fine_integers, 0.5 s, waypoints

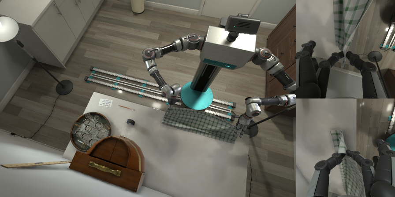R 550 -291 943, 27 0 -96, -96 0 -27, 0, tips 0 -9 145, 23 78 145, 0 7 148, -23 78 145. L 550 272 943, 28 0 -96, -96 1 -28, 0, tips 0 9 146, 23 -77 145, 0 -7 148, -23 -83 144. Base. Camera 1069 -283 2272, -37 -15 -92, -31 95 -3
54979,-29078,94303,-20731,20711,-2864,0,0,-904,14546,2303,7765,14531,0,725,14772,-2303,7768,14527,54983,27186,94318,-20631,20800,-2965,0,0,945,14592,2303,-7725,14528,0,-729,14811,-2303,-8328,14352,0,0,0

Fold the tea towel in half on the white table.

54547,-29341,97882,-20715,20721,-2865,71,0,1902,12882,2303,7742,14546,0,-3423,11786,-2303,7745,14542,54595,27532,97847,-20635,20794,-2954,0,0,-1999,12777,2303,-7802,14536,0,3551,11647,-2303,-8893,14001,4,-18,3
